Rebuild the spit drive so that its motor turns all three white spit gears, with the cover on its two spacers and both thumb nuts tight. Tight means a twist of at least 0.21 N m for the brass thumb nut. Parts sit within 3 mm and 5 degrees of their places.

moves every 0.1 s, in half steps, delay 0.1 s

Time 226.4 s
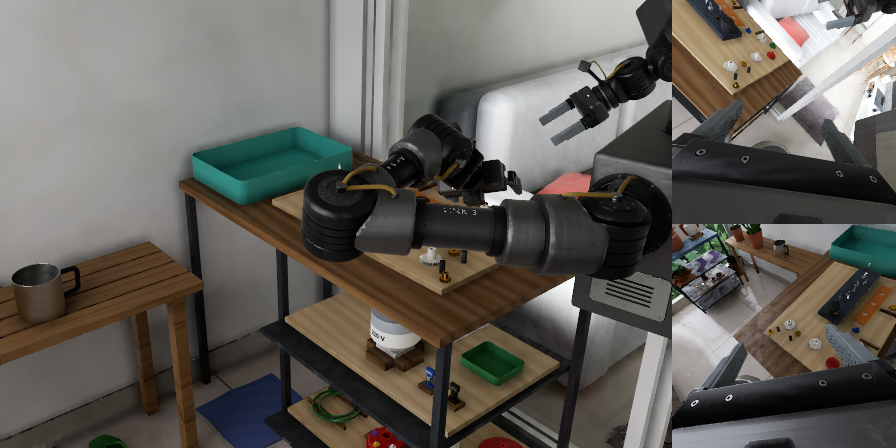C526 R621644671419559504501495600110e717556651 L572645585542557571591472469110e501613491

hold
R503502500501500499500
R510506504505500488500e497490489
R520508510513500477500e495478479
R526508516516502471500e492474473
R522504512513502477500e492478479
R513502507
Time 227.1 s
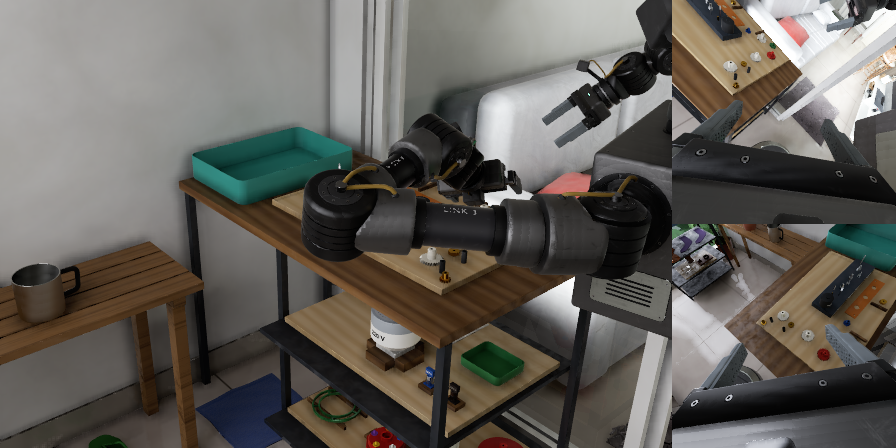C526 R624645673427567508500488599110e716553648 L572645585542557571591472469110e501613491

hold
hold
hold
hold
Re484490496
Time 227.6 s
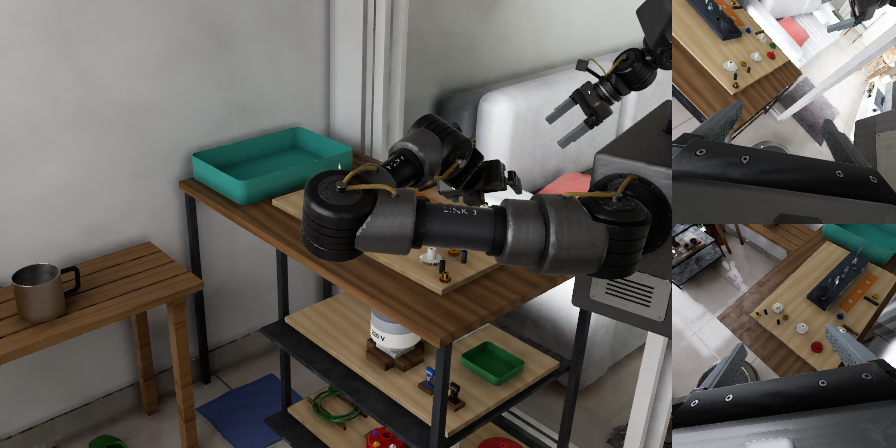C526 R626645674430571511500485599110e716552647 L572645585542557571591472469110e501613491

Re464474492
Re449464488
Re447468490
hold
hold
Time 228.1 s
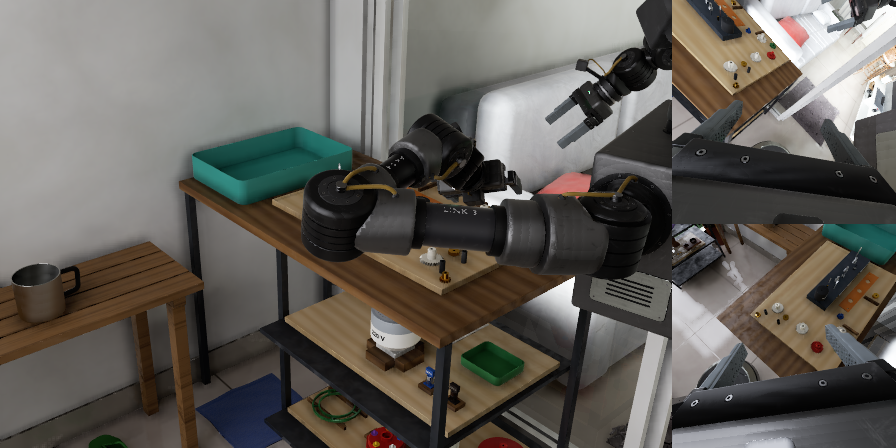C526 R626645674430571511500485599110e707546645 L572645585542557571591472469110e501613491

hold
hold
B500500502
B500500509
B500500519
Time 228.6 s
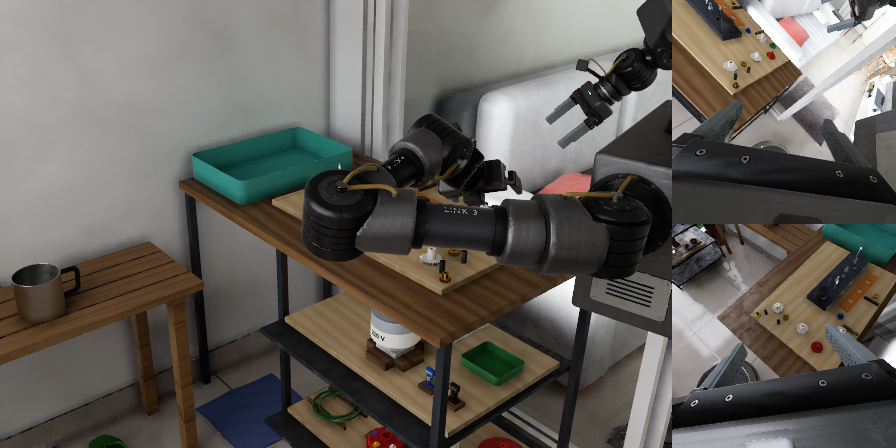C526 R626645674430571511500485599110e706546645 L572645585542557571591472469110e501613491

R499500499 Le500494497 B500500531
R497500497 Le501482493 B500500542
L497500497 B500500551
Le502482491 B500500559
R499498499 B500500567
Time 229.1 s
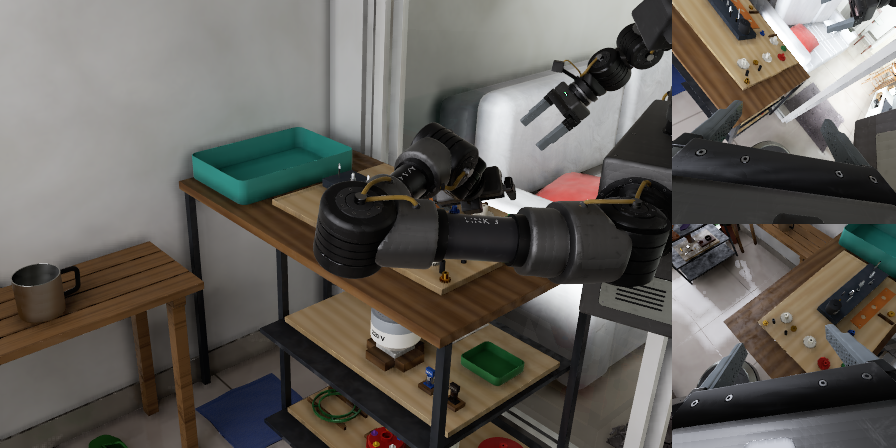C526 R609646670429571502488485598110e692546651 L566645576533557575594472480110e507610473

L500498497e504482496 B500500573
R499500499 Le504484496 B500500578
R499500499 B500500581
B500500583
B500500583
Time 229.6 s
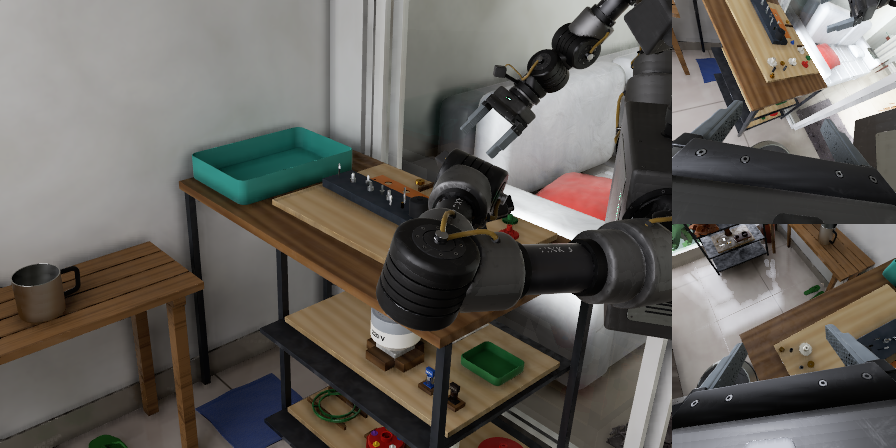C526 R574646654431571484463485592110e659546658 L558645552512557581596472505110e529607437

B500500583
B500500581
B500500576
B500500570
B500500562
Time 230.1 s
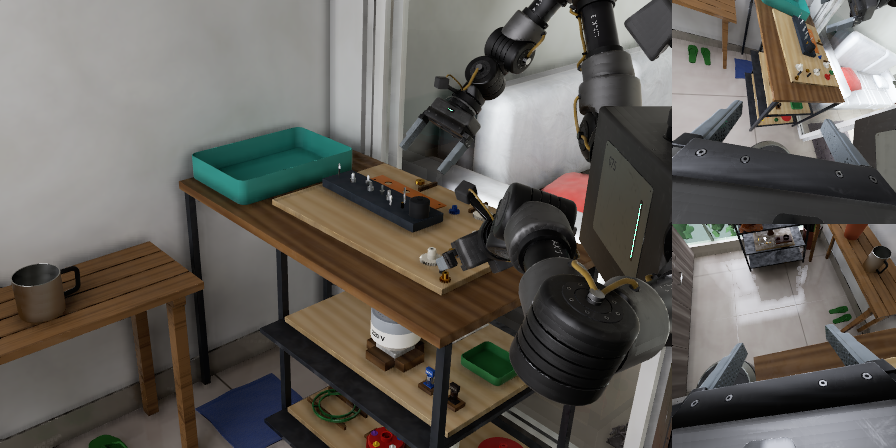C526 R542645628439571464438485577110e623546656 L556645525488557581590472533110e562607406

B500500554
L500500503e494514503 B500500545
R503500503 Le493518505 B500500535
B500500524
Le494516503 B500500513
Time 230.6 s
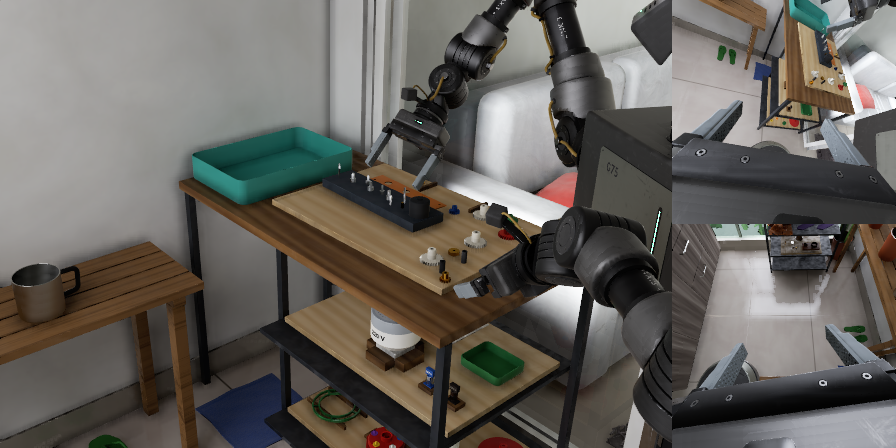C526 R527645606447571454425485564110e601546649 L559645508473557578583472549110e586609393

R502500504 L502500504e490524505 B502500504
Le492522503 B507500501
B514500500
B522500501
B529500502
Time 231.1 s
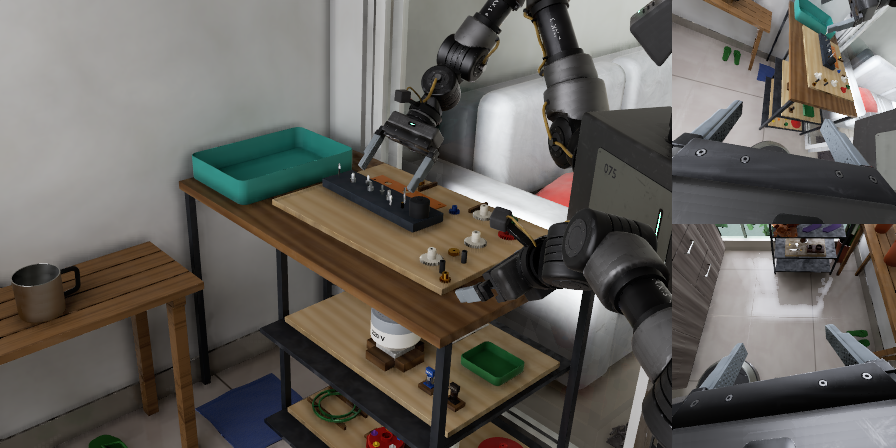C526 R523645604448571452423485562110e596546647 L558645506471557577581472551110e585613391

B537500503
L496500499 B543500503
B549500503
B555500504
B561500504
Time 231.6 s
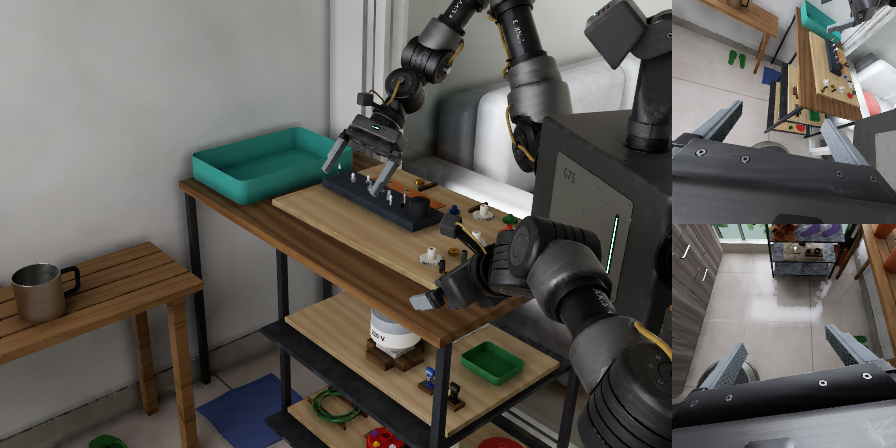C526 R503645598448571452423485562110e576546642 L539645500471557577581472552110e568612386

B565500505
B568500505
B571501506
B574501506
B576500505
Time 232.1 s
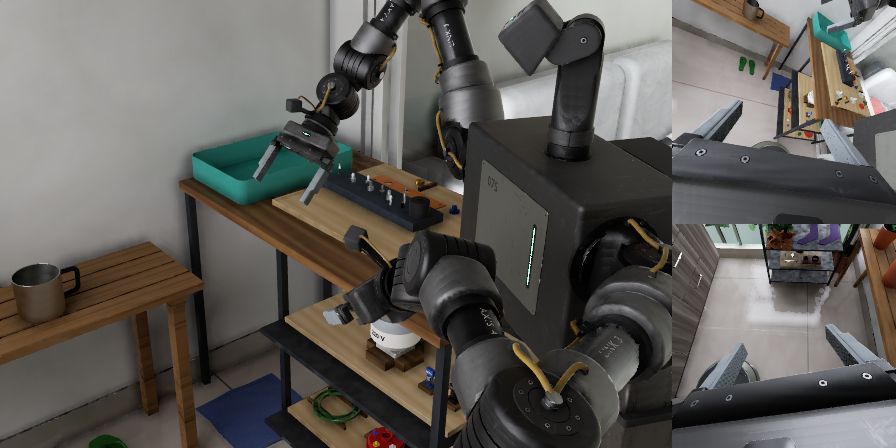C526 R469646587449571451422485560110e541546633 L506645490469557576580472553110e537612377

B576500503
B575500505
B574501506
R503498500 B572500505
B571500504
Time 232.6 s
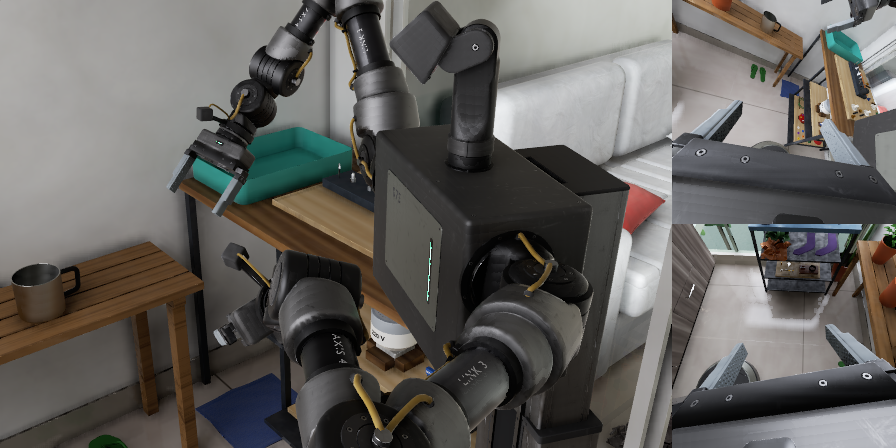C526 R430646574450571450421485559110e501546622 L469645478468557576579472554110e502612365

B567500504
B563500506
B558500505
B553500504
B546500504
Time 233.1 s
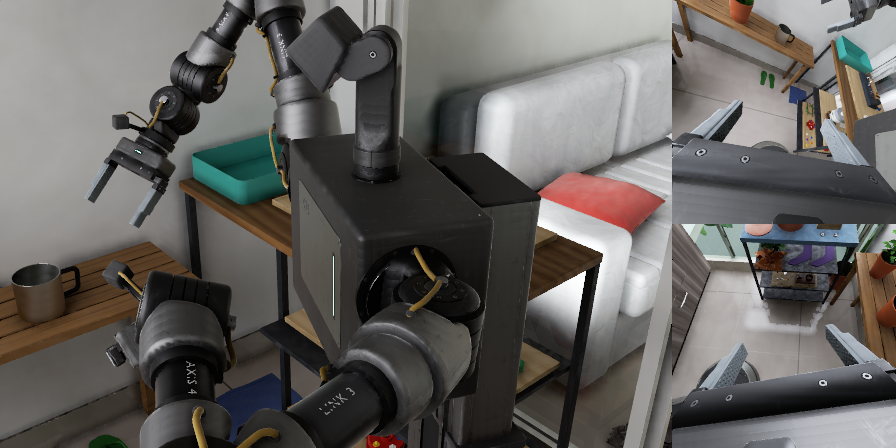C526 R396646563451571450420485558110e467546611 L436645467467557575578472556110e472612355

B539500503
B533500502
B527500502
B519500502
B510500501
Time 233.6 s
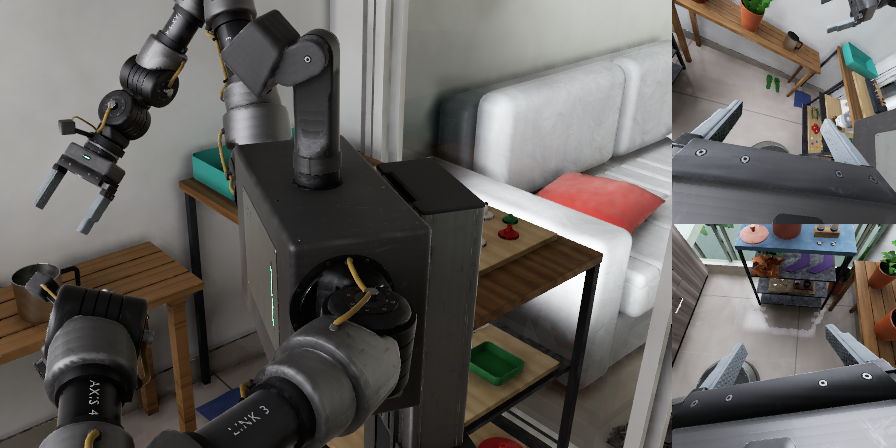C526 R376646556451571449419485557110e447546605 L418645461466557575578472556110e454612349

B505500501
B506500507
B512500518
L497502497e506486497 B520501532
R490504493 Le506482500 B528501543
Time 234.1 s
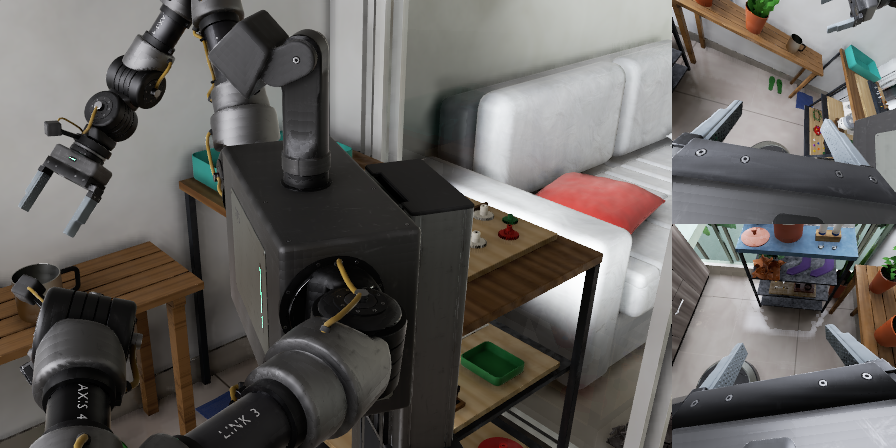C526 R372645552452571448418485555110e439546602 L415644458464557574576473558110e453612346

R491502492 B536502554
R495500493 L497502494e504488501 B541502561
Le507484498 B546503570
B549504574
R501500496 Le504486501 B553504580
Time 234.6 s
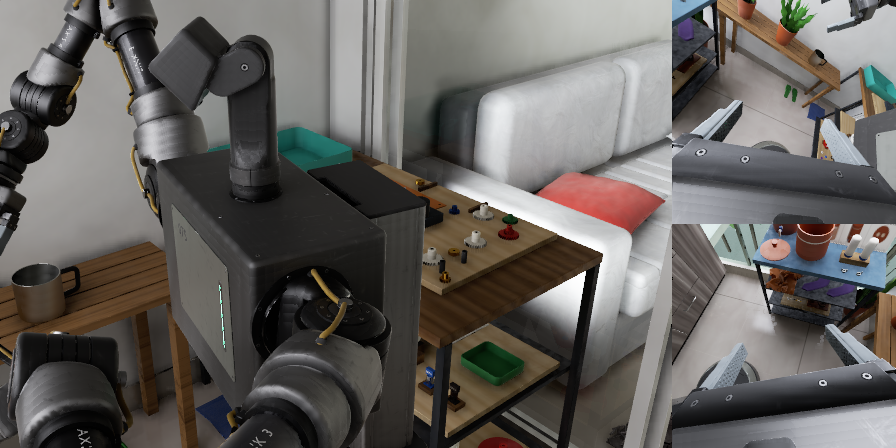C526 R344645517464571439409485538110e401546580 L406645433450557565563472572110e467609332

B554504580
B554504580
L504500498 B554504580
B552504577
B548504571
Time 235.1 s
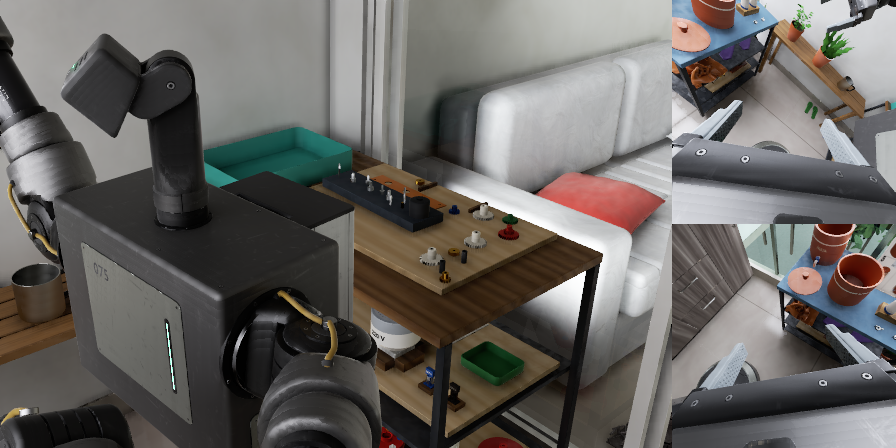C526 R319646457483571432402486509110e355546534 L402645396433557548540472588110e491607316

B543503565
R502498504 B538503555
L500498506e494512497 B532502547
Le491516498 B525502536
B517501524
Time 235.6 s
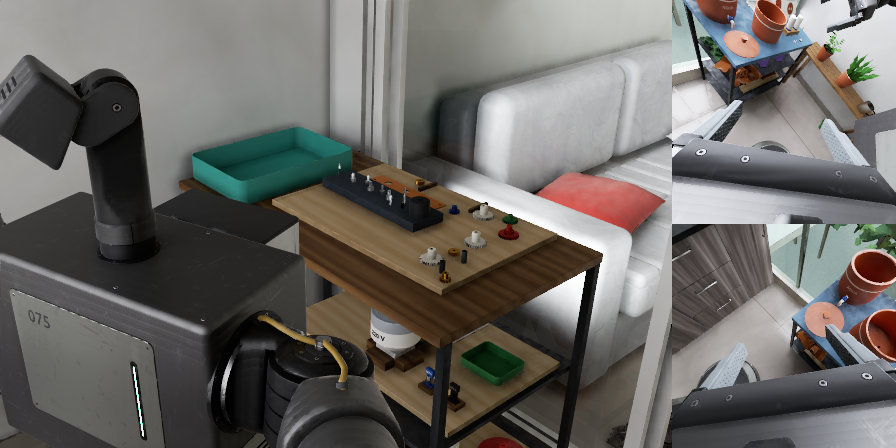C526 R312646408499571430402485487110e330546491 L407645366424557532519472594110e512608310

R502498507 Le494516497 B510501514
R500498508 L500498506e491530495 B502501506
R500498508 Le493522496 B495501507
B488501512
B482500520
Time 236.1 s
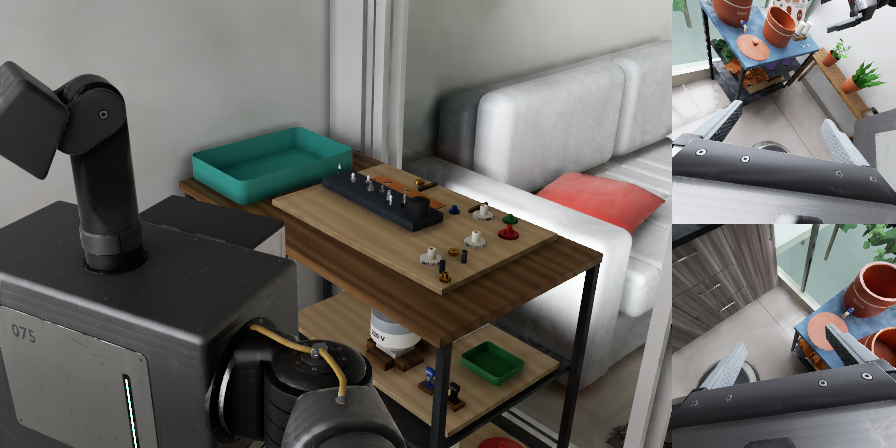C526 R312646398502571430403485482110e326546483 L409645361423557529514472595110e514613308

R504498501 Le504490501 B475500527
B470500533
Le506484503 B464499538
L502498504 B459499545
R501500501 B453498550
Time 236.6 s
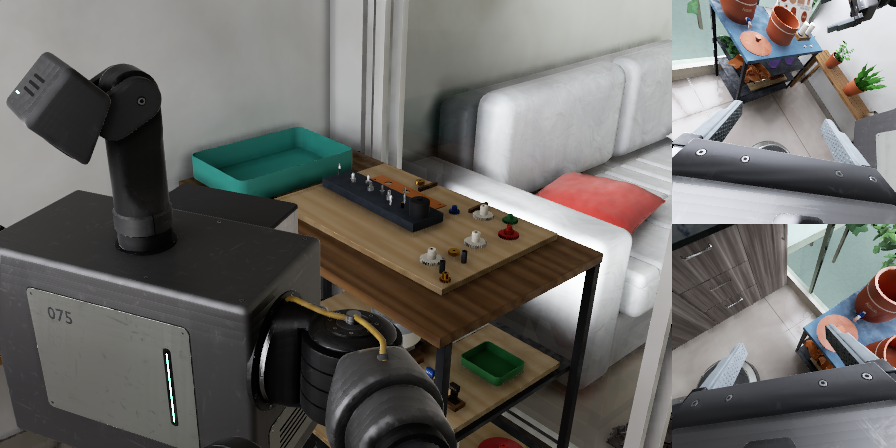C526 R322645399508571430404485474110e329546485 L422645370421557522507472596110e532611327

Le504490501 B449498553
B444497557
L501498501 B439496561
R499500501 B435496565
Le503490503 B432495566
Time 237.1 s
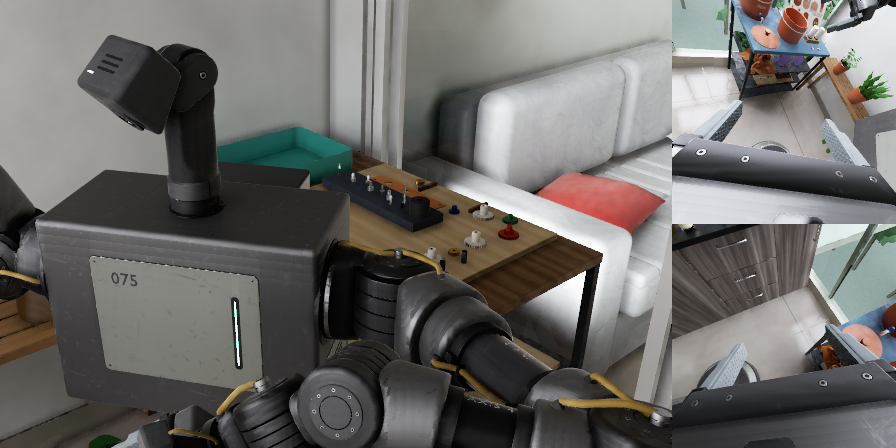C526 R344646402520571433411485457110e335546488 L447645392418557507489472595110e563609370

R500498503 B430495567
B427494570
L499500501 B425494571
B424494571
B422494570
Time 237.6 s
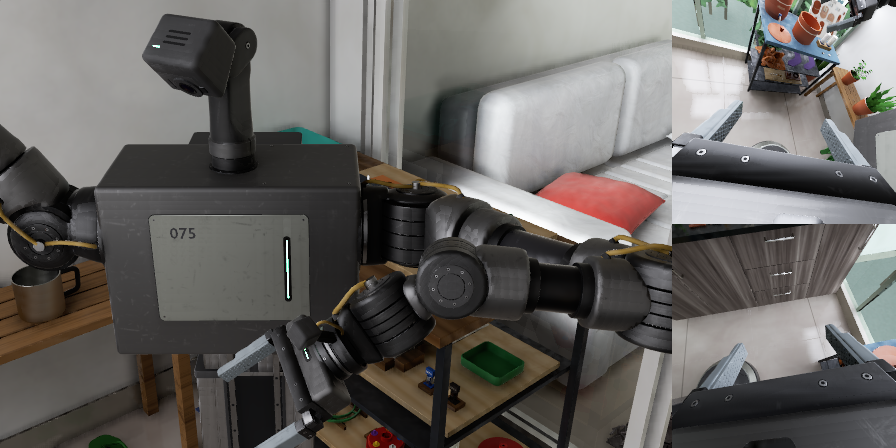C526 R371645413536571440424485437110e341546493 L473645428419557487466472590110e592608436

B422494570
B423494570
B423494570
B425494568
B427495566
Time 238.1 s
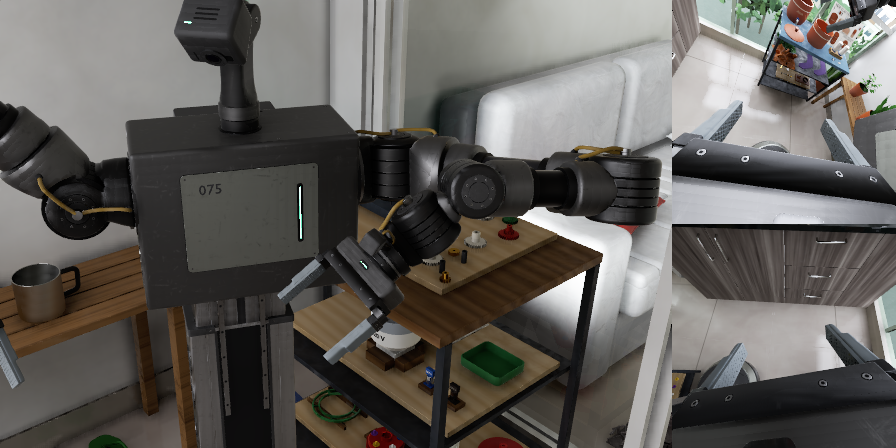C526 R395645432551571451443485419110e346546502 L490645474425557466444472578110e603608512

B429495564
B431495563
B435495560
B438496555
B442496551
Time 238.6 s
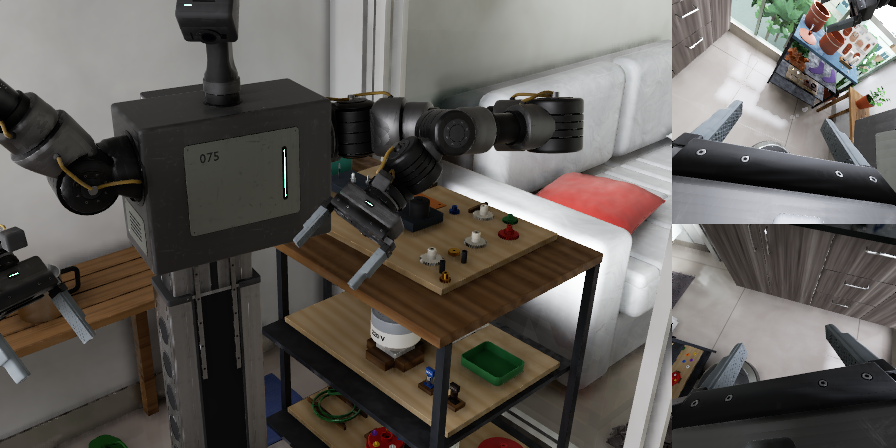C526 R413645455561571465464485408110e348546510 L495645518435557449427472562110e595608582

Le498508496 B447497547
B451497543
R499502499 B456498538
R499500499 L500500497e500506497 B461498533
Le500512494 B467498527
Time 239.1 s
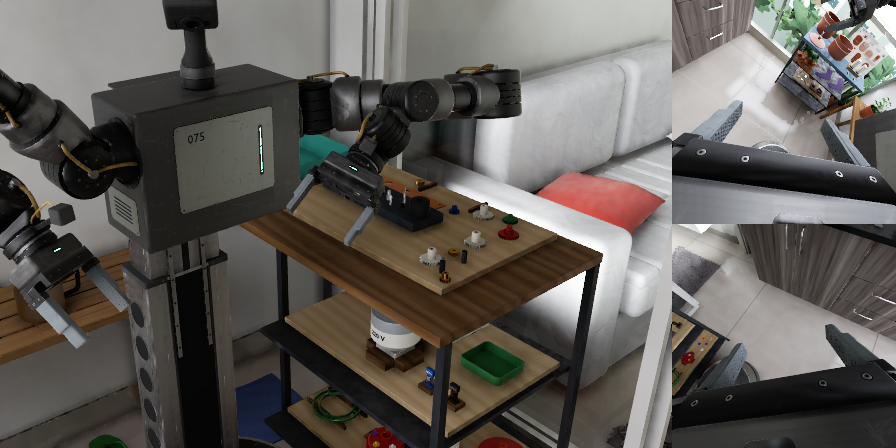C526 R422645474566571476481485403110e348546517 L491645551445557438417472548110e579609631

B473499522
B480499514
R498502496 L500502494e501518490 B486499509
B492499506
R500502497
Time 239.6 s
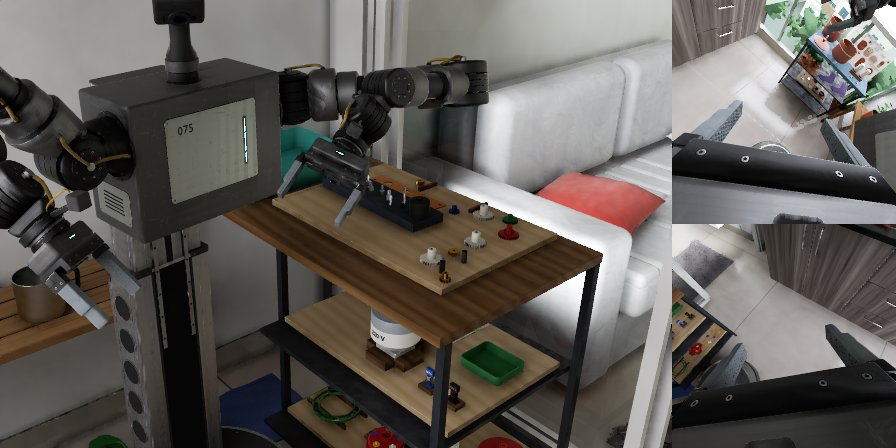C526 R424645484568571482489485402110e347546521 L487645566451557434413472541110e568611652

hold
hold
hold
hold
hold
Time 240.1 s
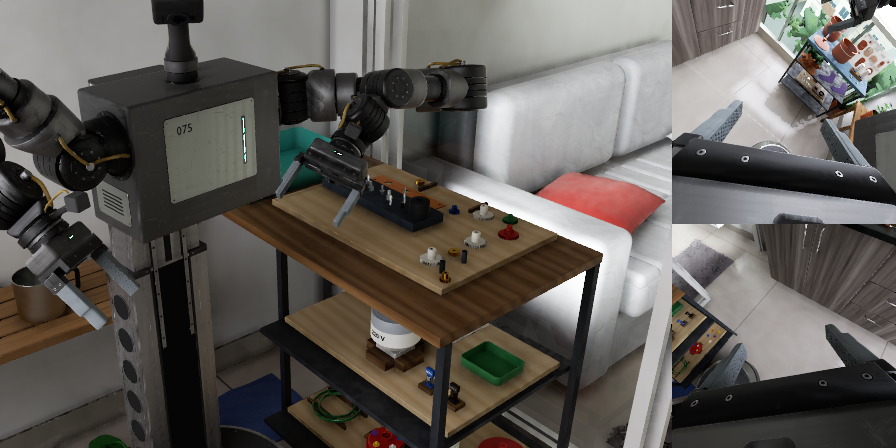C526 R423646484568571482489485402110e347546522 L487645566451557434413472541110e568612651

hold
hold
B500500500
L501500501
L504502501500498503500
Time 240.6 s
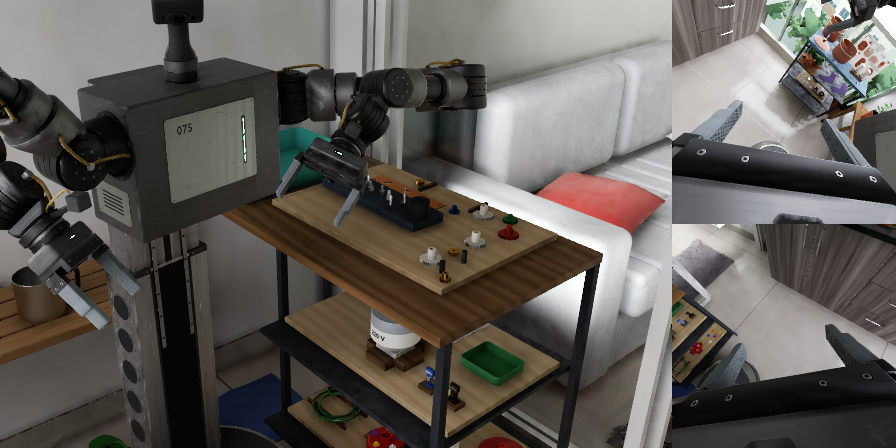C526 R424645484568571482489485402110e347546521 L487645566451557434413472541110e568612652

L511504502502494507500
L521506503503488511500
L531510504504484517500e503538538
Re500500500 L541514508504480520500e504548552
L551522512507476522500e500552562
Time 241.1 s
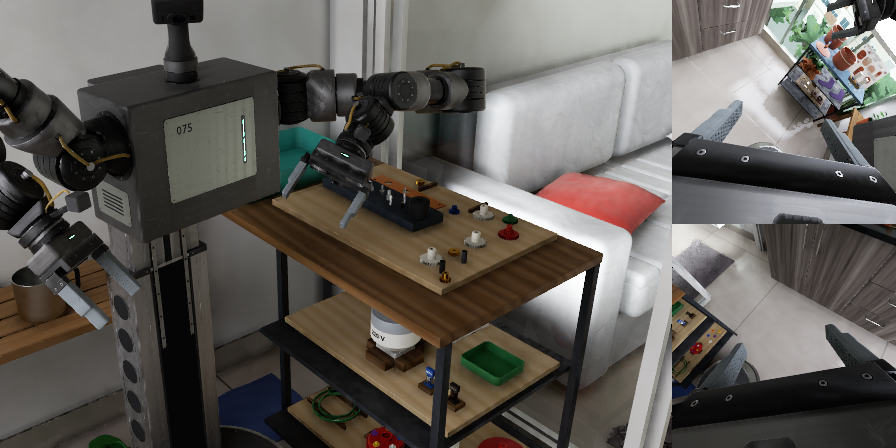C526 R424645484568571482489485402110e347546521 L490646567451555432413466535110e568616657

L560528517507470525500e495554574
L566532523508466527500e491552584
L575542531511462529500e484550597
L582546540513460528500e478544607
L589556551514456529500e468538617
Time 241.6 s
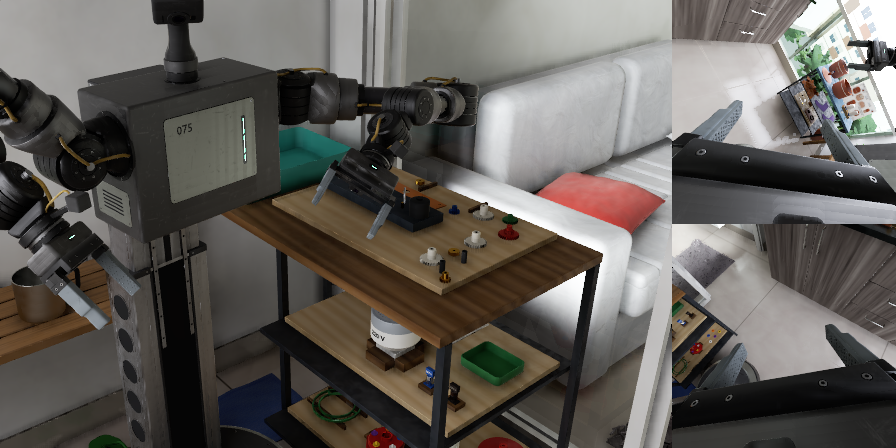C526 R424645484568571482489485402110e347546521 L505653571459550424417446510110e567629675

L592564565517454529500e458526619
L595570579520450526500e450512622
L596574594522450523500e444492620
L592574606525450520500e440472616
L589572619528450517500e435454609
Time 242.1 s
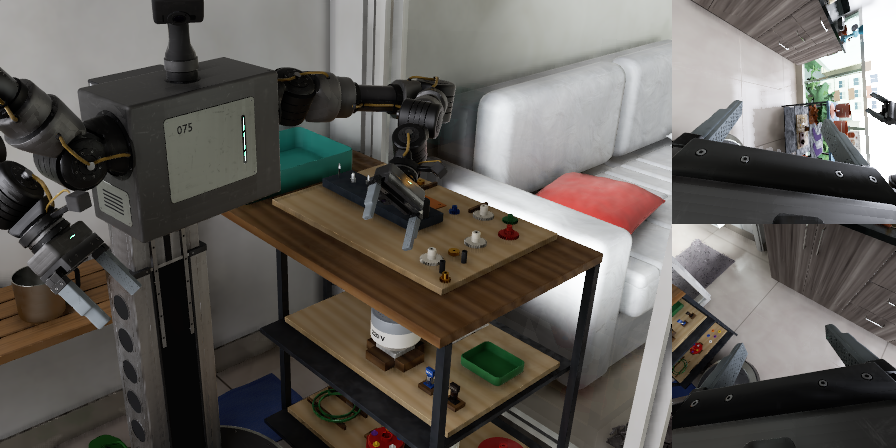C526 R424645484568571482489485402110e347546521 L528668588478554419435430471110e557634705

L582566630530450514500
L577560638533452508500
L571548641536456506500e441404565
L564536643537458501500e447390546
L556524638535464500500e454380523
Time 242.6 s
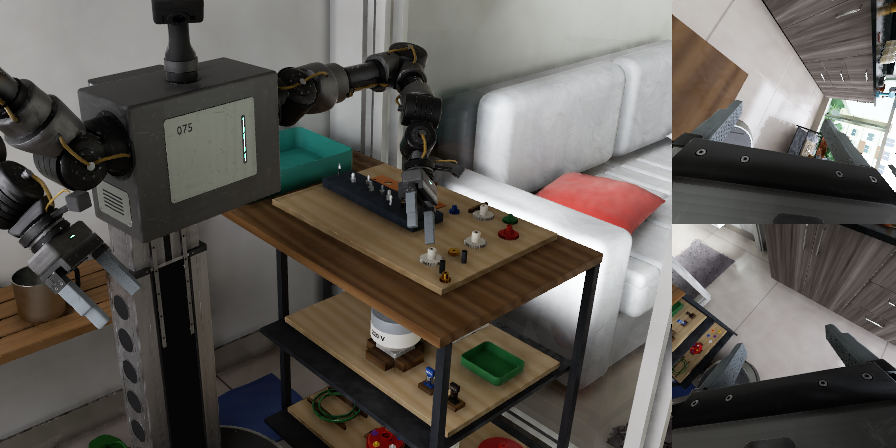C526 R424645484568571482489485402110e347546521 L548684619503572431462437432110e542617727

L549512630535468497500e462376503
L546500618537472496500e471376487
L543492607536478493500e481380464
L538486592535482491500e489388452
L533480579534486493500e495396441
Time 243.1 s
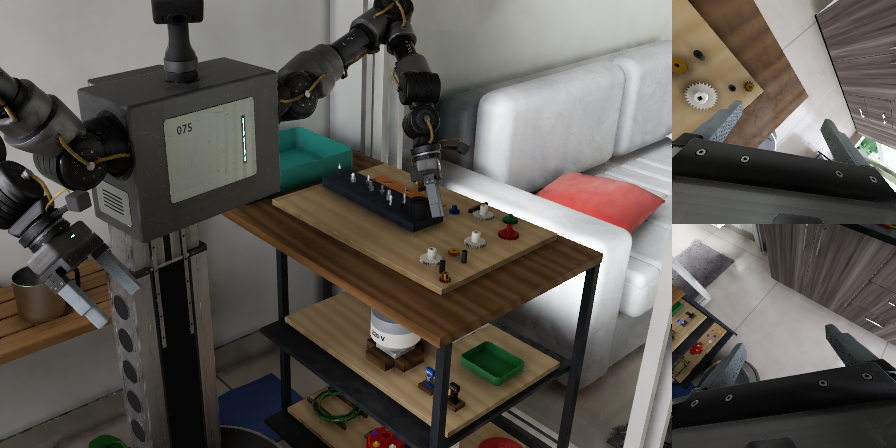C526 R424645484568571482489485402110e347546521 L560686650520589458482461410110e533588728

L530478562531490493500e500406432
L526478548528494493500e502418426
L523478537525496493500e505430426
L521480527522498493500e507442430
L518484519518500495500e508454435
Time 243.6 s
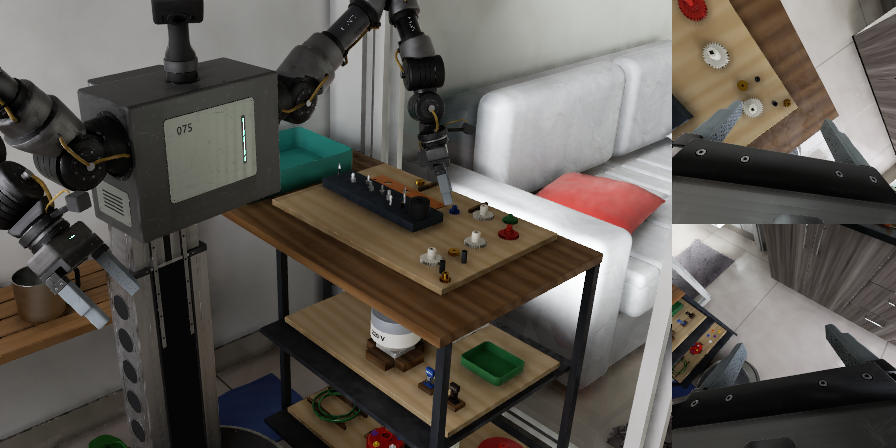C526 R424645484568571482489485402110e347546522 L567681664528595483488486402110e533566712

L513488512517502496500e507466442
L510490507513502498500e506474452
L507492504510500498500e504482463
Le503488476
L501498501
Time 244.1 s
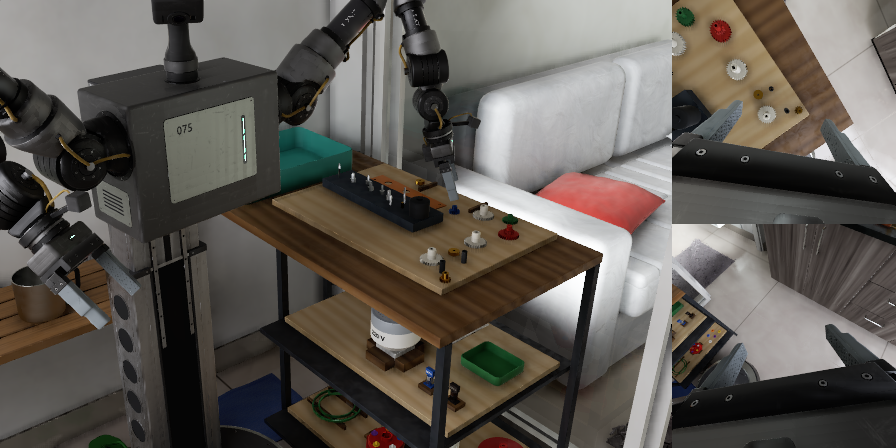C526 R424645484568571482489485402110e347546521 L570678667531595495487499401110e534558699

hold
L501500501
hold
hold
L498506490500510500460e506514514
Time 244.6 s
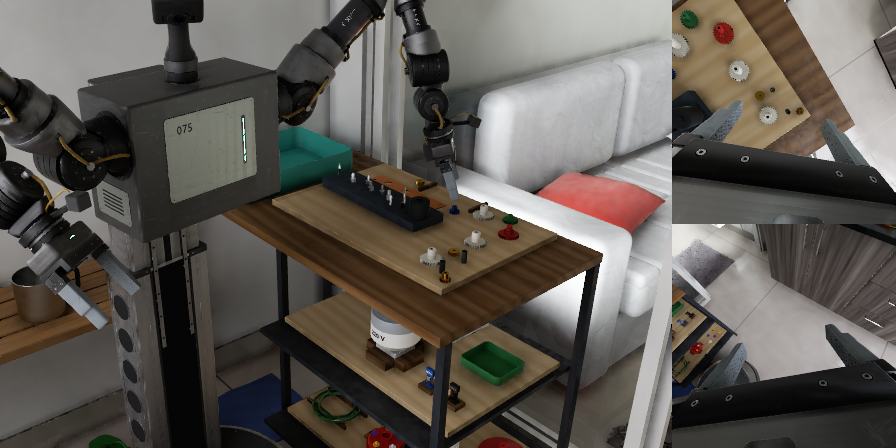C526 R424645484568571482489485402110e347546521 L570678668531595496488500401110e534557697

L498514482500518497460e513530528
L496526472500528497460e521542530
L496536466500536497460
L494542465500540497460
L496544466500542497469
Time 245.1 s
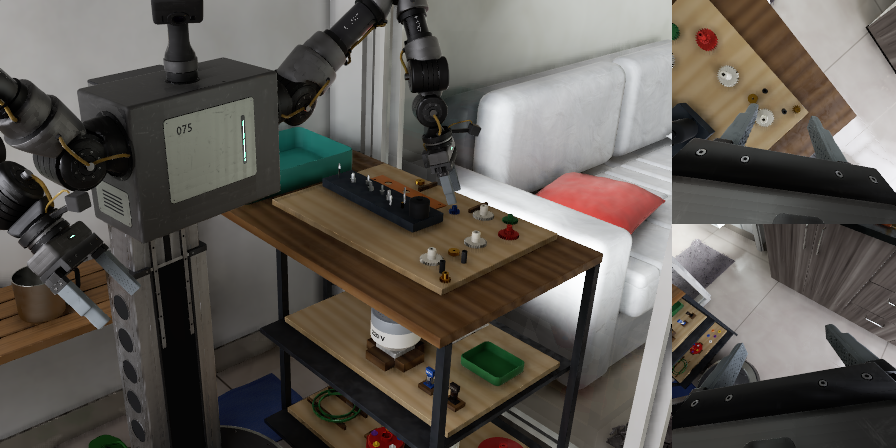C526 R424645484568571482489485402110e347546522 L570682663531595491471500404063e538564702

L494546471499540499500
L493546472497542497500
L492548476497540497500
L493550480497542497500
L495552482497542497500
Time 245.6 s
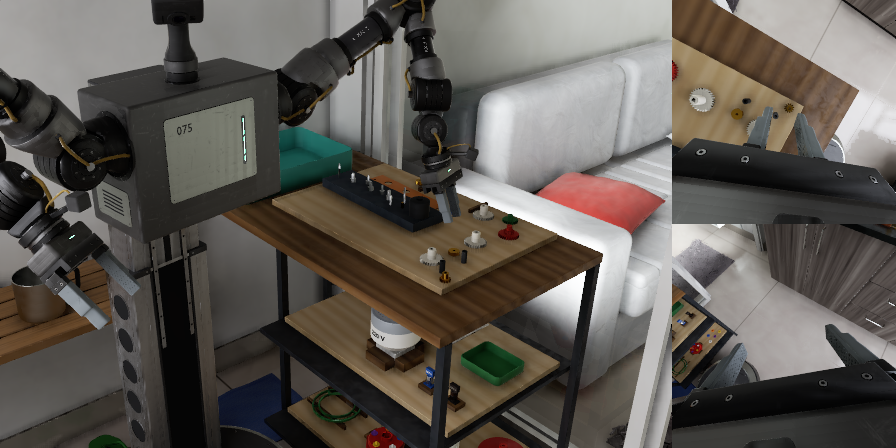C526 R424645484568571482489485402110e347546522 L568694656528594479440500420032e544578708

L495552482497542497500e514562523
L494552486499540499500
L495552487499540499500
L495552490497540497500
L495552493496540499500
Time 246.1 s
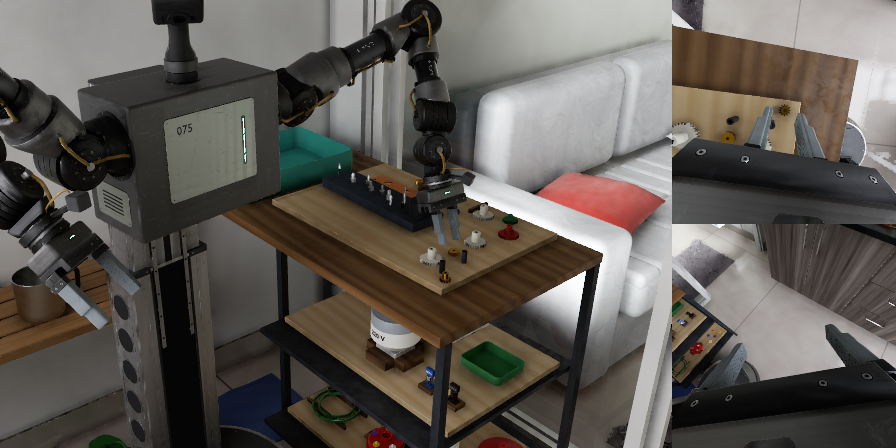C526 R424645484568571482489485402110e347546522 L567706652520593470416500445032e548594714

L496550496496540499500
L496546496497536500500
L497536494499526499500
L497528497500514500500
L499522499
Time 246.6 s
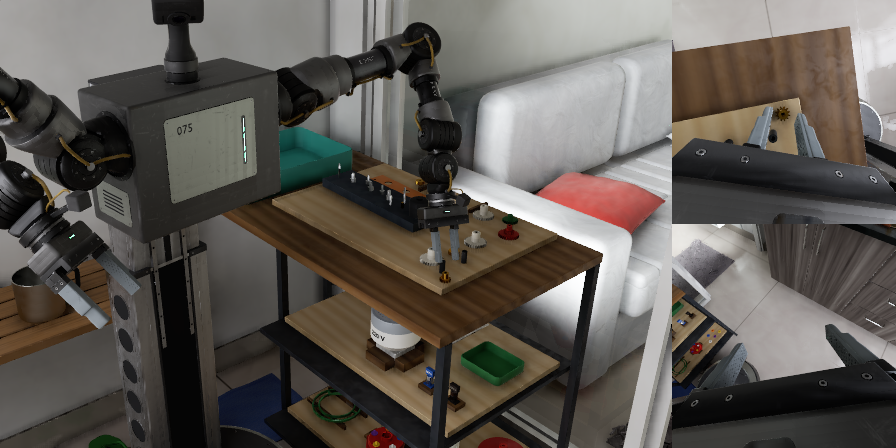C526 R424645484568571482489485402110e347546522 L566718650511592462404500472032e548608718

L499518501
hold
hold
hold
hold
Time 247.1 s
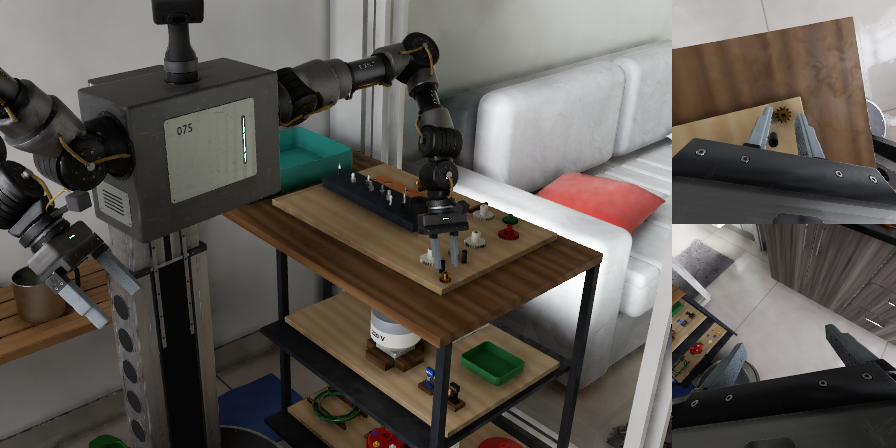C526 R424645484568571482489485402110e347546522 L566722650510592462403500475032e548613720

L500500500
L500502500
L500512497500504500500e504514496
L500522497500506500500e504522498
L500528497500508500500e508520494
L500526497500508500500e510514493
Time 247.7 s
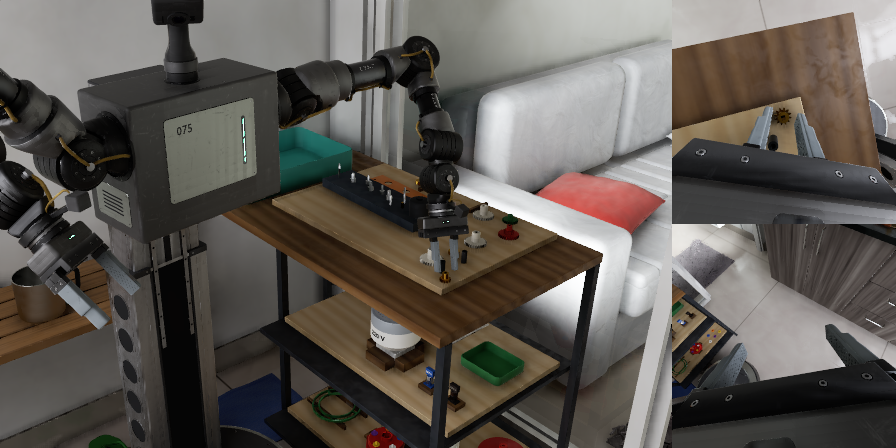C526 R424645484568571482489485402110e347546522 L566724650509592462403500477032e548616720

L497518497e507508493
Le503504497
hold
L500500500500500500468
hold
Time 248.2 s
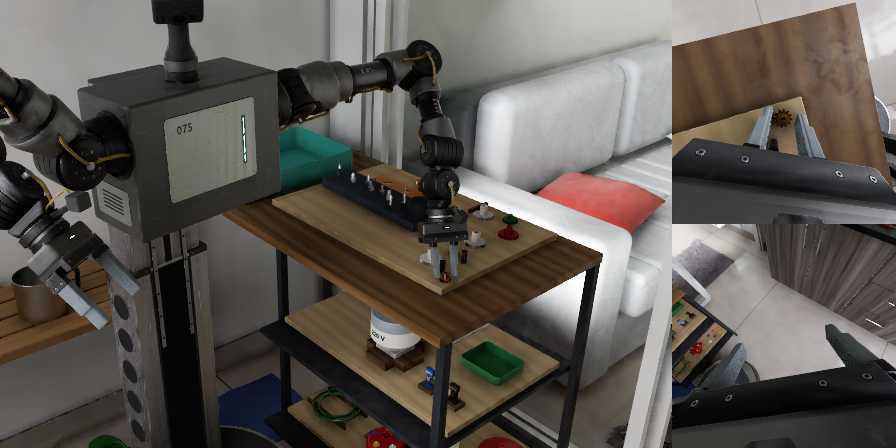C526 R424645484568571482489485402110e347546521 L566727649508592462402500480032e549618718

hold
hold
hold
hold
Re500502500 L501482501500496500500e491492510
Re500502500 L501464501500494500500e491474510
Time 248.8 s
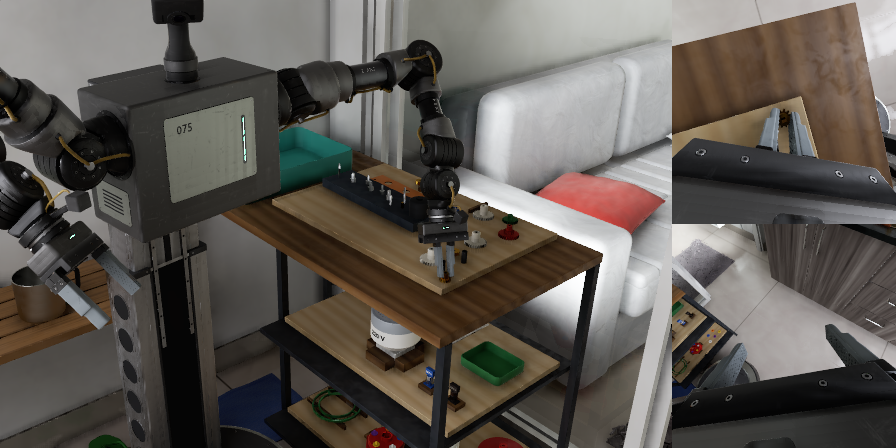C526 R424645484568571482489485402110e347546521 L566727650508592462402500480014e550618718

L505446510499486499500e498428493
L506432529500476500500
L509424549500466500500
L510428569500460500500
L509442585500458500500
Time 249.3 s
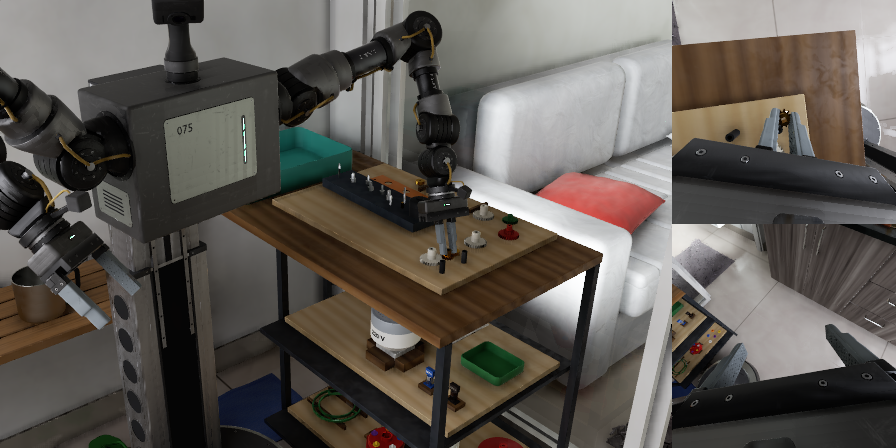C526 R424646484568571482489485402110e347546522 L568712656515592463407500463014e548599716

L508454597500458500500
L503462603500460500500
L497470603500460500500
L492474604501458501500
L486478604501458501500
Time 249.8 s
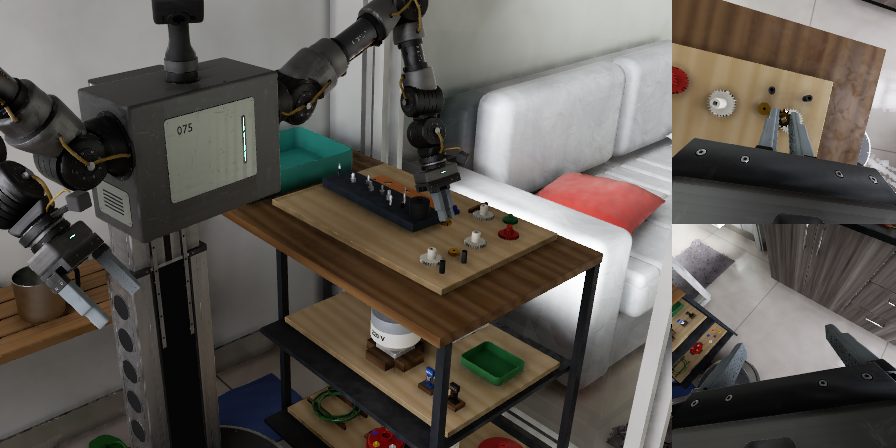C526 R424645484568571482489485402110e347546522 L568702679526592470426500433014e538580717

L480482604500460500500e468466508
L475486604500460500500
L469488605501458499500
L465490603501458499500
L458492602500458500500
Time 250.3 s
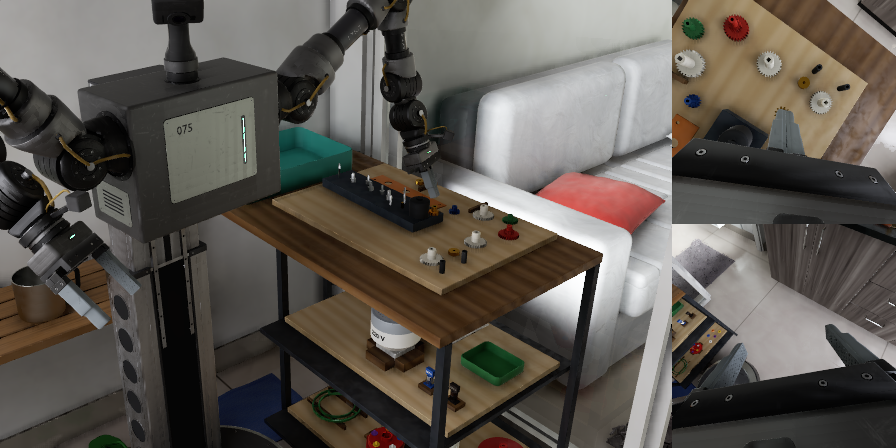C526 R424645484568571482489485402110e347546522 L563698705535592481453500412000e530572720

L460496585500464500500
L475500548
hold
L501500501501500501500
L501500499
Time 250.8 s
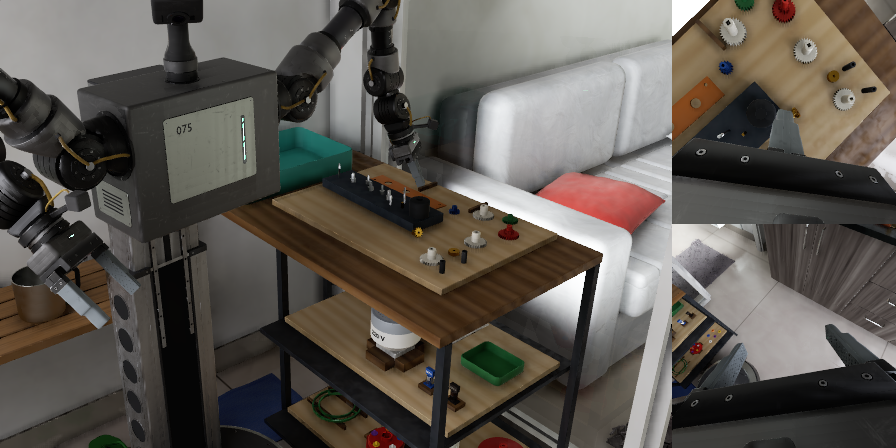C526 R424645484568571482489485402110e347546522 L557697718538592488471500404000e525571724

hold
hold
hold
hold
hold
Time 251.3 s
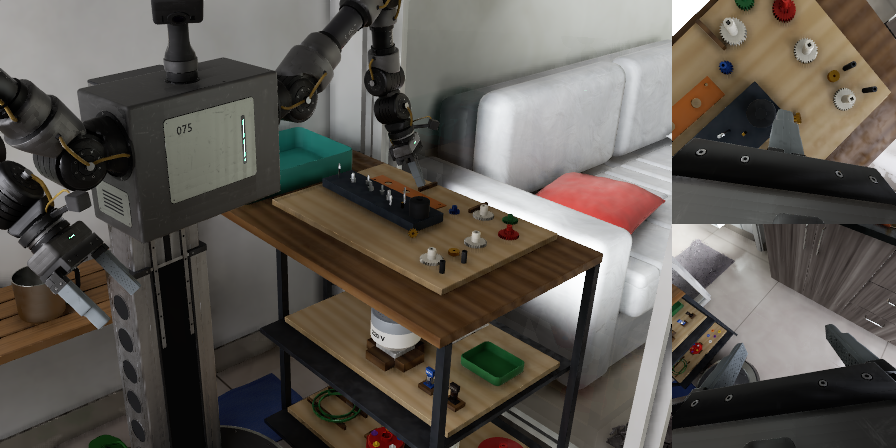C526 R424645484568571482489485402110e347546522 L557697718538592489471500404000e525571723

hold
hold
L500500500500498500532
L499500499500492500500
L498504493500482500500
L498506490500470503500
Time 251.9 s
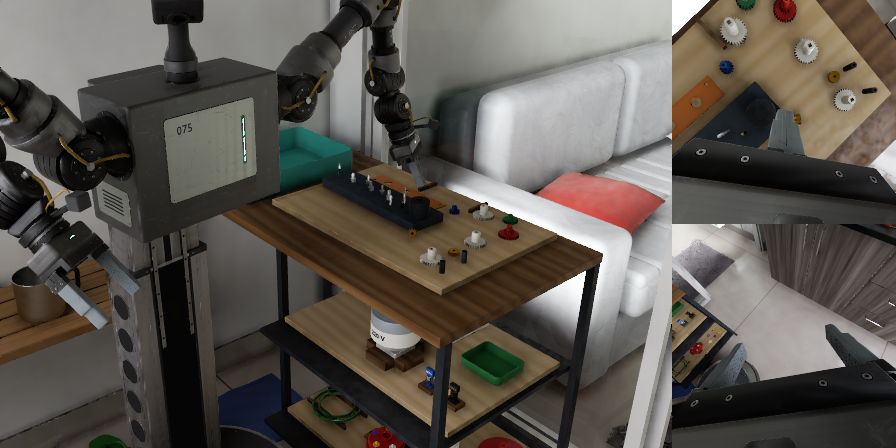C526 R424645484568571482489485402110e347546522 L557697718538592490473500404006e525571723

L498510487500462503500
L497512486500458503500
L495514487500458503500
L495514487500458503500
L495514490500458503500
